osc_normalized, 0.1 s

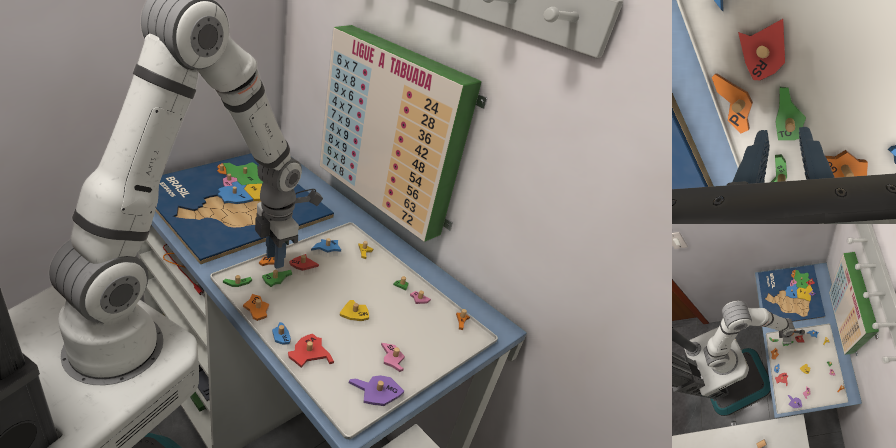R 453 -41 824, 0 1 -100, -41 -91 -1, 30. Camera -298 -617 1580, 71 41 -57, 56 -82 10

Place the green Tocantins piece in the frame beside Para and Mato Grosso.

[-0.003, -0.004, -0.008, 0.000, 0.000, 0.000, 0.45]
